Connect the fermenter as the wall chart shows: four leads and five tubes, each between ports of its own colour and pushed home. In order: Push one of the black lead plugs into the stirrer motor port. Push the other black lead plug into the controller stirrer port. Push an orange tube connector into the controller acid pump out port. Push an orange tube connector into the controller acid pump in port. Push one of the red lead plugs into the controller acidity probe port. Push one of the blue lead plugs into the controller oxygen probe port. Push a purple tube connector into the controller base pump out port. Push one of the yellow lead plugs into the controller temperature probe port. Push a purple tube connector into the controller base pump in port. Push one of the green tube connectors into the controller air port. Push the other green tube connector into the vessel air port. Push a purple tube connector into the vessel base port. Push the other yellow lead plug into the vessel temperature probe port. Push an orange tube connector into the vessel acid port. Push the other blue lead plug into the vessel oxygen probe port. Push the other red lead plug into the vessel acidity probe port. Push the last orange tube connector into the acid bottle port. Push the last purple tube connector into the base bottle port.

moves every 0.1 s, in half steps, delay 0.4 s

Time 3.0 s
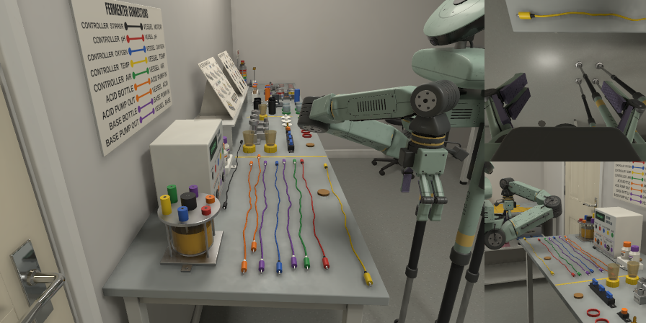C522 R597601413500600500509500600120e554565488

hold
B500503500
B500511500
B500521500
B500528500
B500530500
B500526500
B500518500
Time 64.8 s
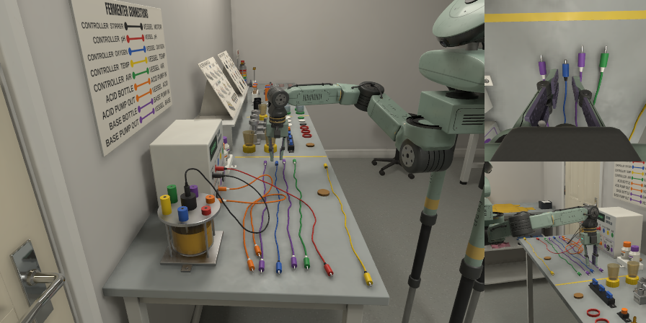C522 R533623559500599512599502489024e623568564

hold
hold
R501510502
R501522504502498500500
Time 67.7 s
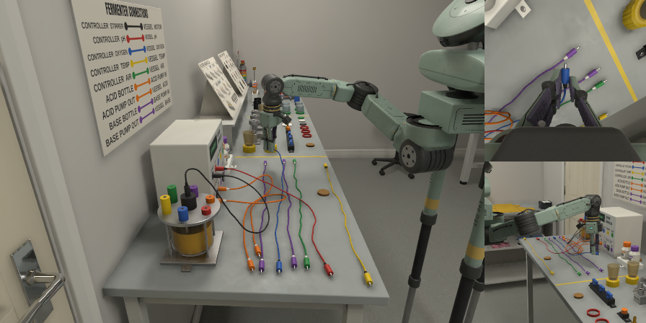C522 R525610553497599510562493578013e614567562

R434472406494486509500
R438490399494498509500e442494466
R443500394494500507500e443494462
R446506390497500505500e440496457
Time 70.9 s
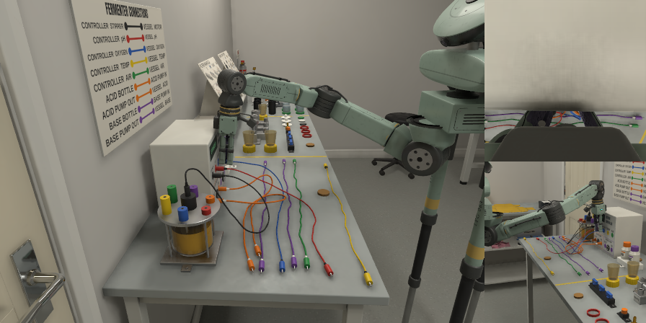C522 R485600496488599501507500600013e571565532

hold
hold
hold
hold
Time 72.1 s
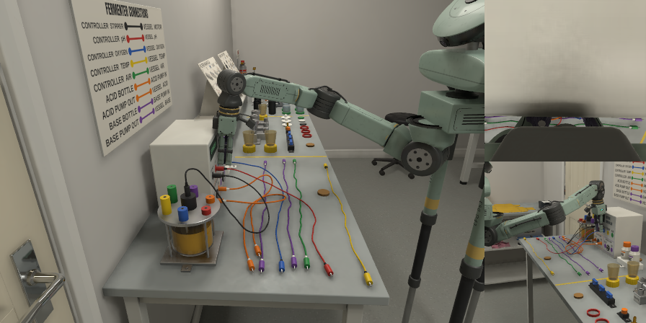C522 R484600496487599501507500600018e571565532

R563462528498518500500e548474540
R586488552499536498500e573482565
R602512570497556495500e588490577
R604520572497568495500e592494570
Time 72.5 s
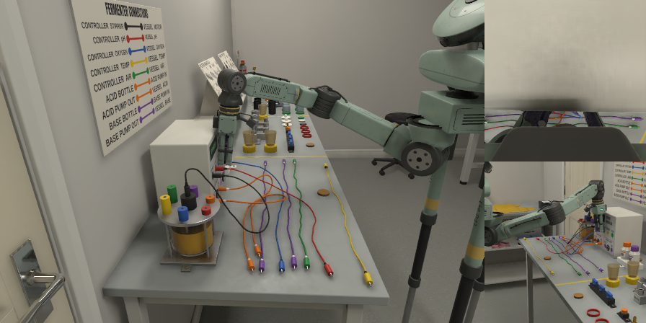C522 R485598496487599501507500600024e571565532

R601524578497580495500e594492562
R597526585497588495500e596490552
R584528594499592496500e591488541
R569532605501594496500e581490530
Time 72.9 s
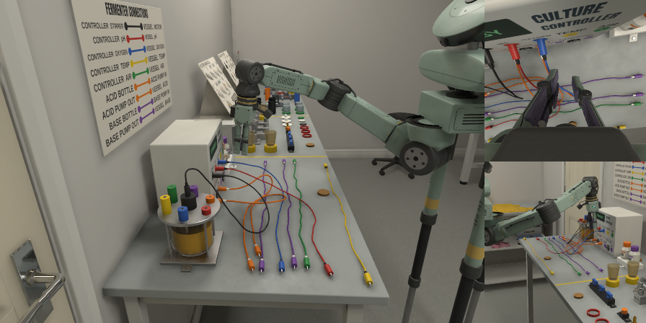C522 R501594505487599503530501596024e585561544

R539532612502588499500e557496520
R513536618502582499500e532502512
R490536619504572501500e507508506
R479540614504560501500e491514504
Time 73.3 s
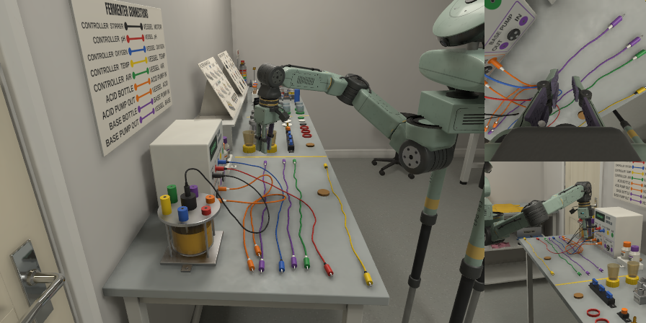C522 R520600522492599508578501562024e605559555

R478552591504540501500
R483564562504520501500
R489566530
R494556509
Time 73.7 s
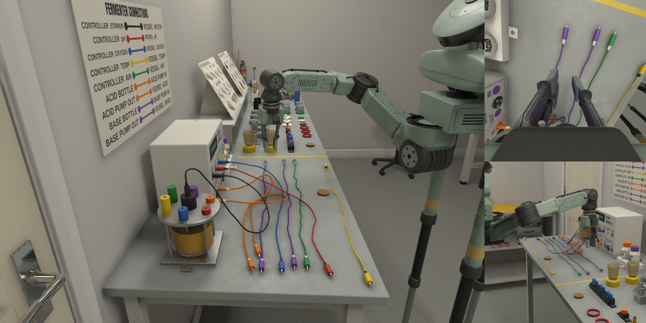C522 R525606546499599512600500509024e613559558

R498532500
hold
R500500500
hold
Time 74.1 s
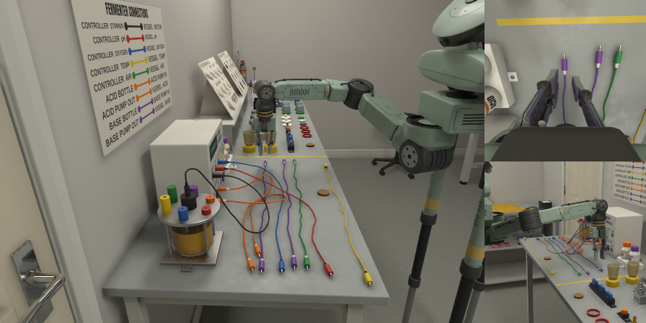C522 R521618560501599513599500489024e610565560

R500502500
R501508502500498500500
R501518504502496499500e502502500
R501526502e501506502
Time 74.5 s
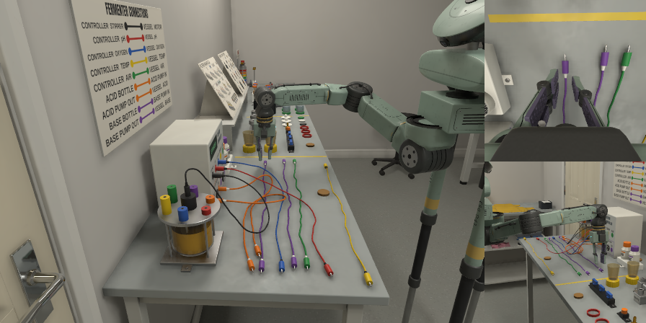C522 R521622560501599514599501489024e610567561

R500528500500498500500e499510504
R500528500e501510504
R500522502
R500514500
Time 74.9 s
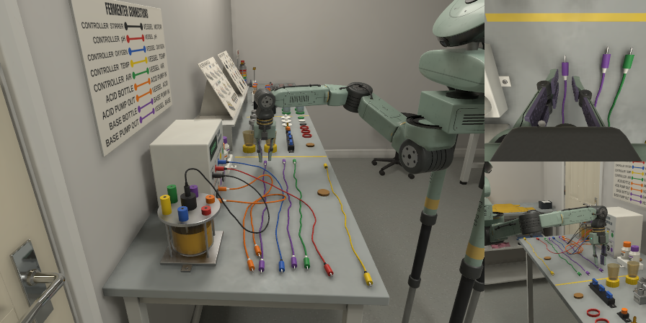C522 R521626560501599515600500491024e610568561

R500510500500500500476
hold
hold
hold
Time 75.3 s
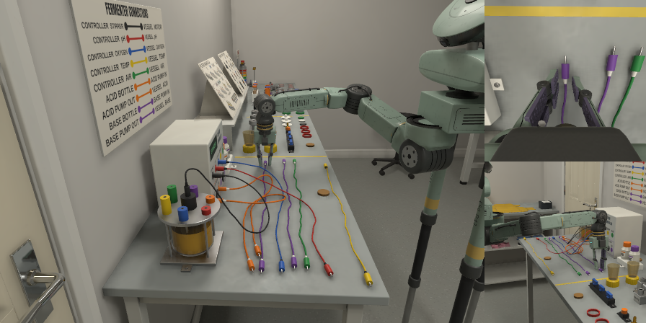C522 R521630561501599515600500492024e610569561

hold
hold
R500498500500496500500
R500482500497482497500
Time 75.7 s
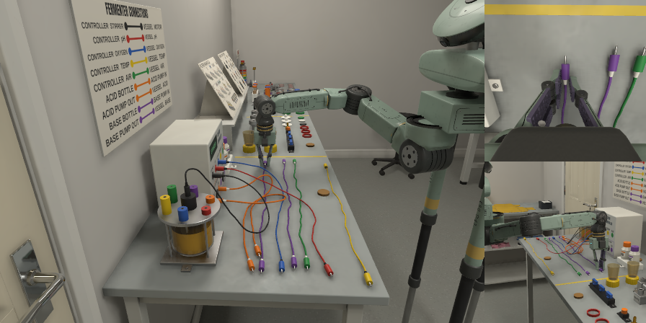C522 R521631560501599515600501492013e610570562

R500464500495464497500
R500452498490446498500
R499452496488434499500e508496502
R497456489488426499500e504500501
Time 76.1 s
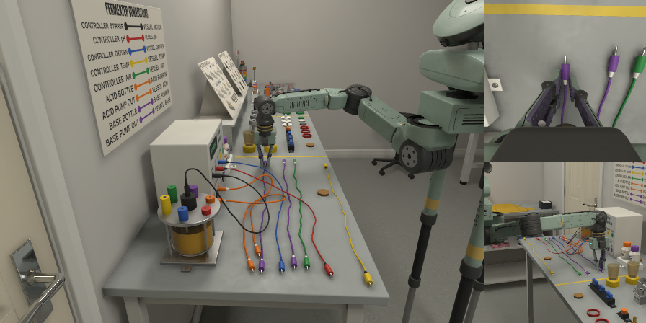C522 R521630561501599514600500494013e611570562

R492460482489424502500e500502500
R490466473489420503500
R491468471488420505500
R488472466488420507500
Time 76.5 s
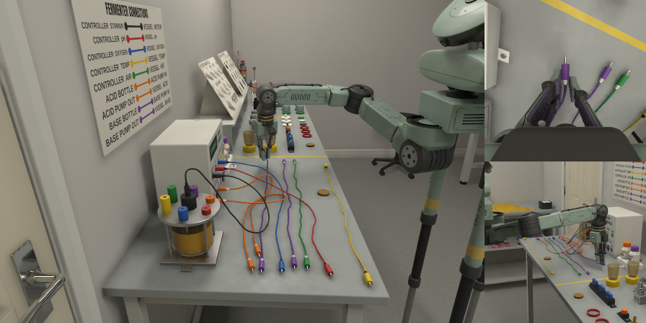C522 R521621560498600507594500533013e612570562

R486474464487424509500e487516501
R482476455485426513500e485520501
R478478445481430518500e485524501
R464490428471456520500e477540501
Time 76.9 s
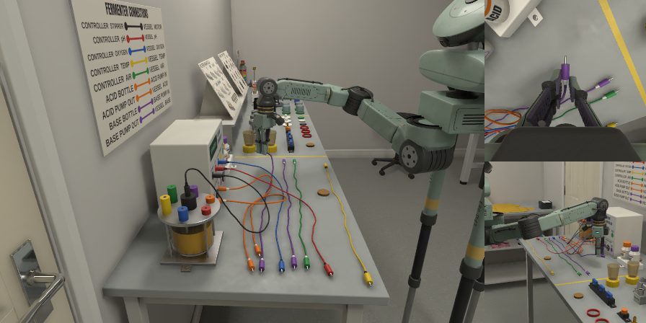C522 R519614554493600496562507578013e611572562

R452502410461482517500e471550499
R442516400457496514500e464562497
R443528404462498513500e466566496
R445536404471500511500e465558492
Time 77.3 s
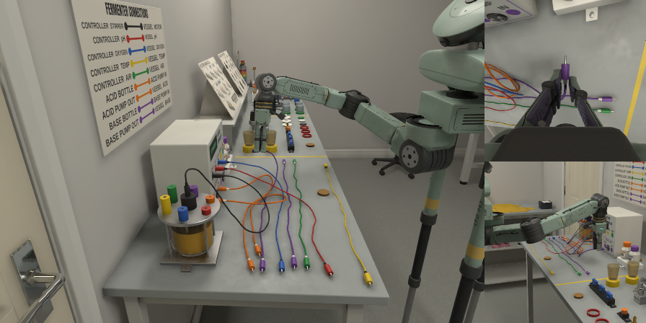C522 R515609545489597480515521597013e608576563

R450538408482500508500e464544485
R461536414e464528485
R470530427e467518484
R479520443e478504489
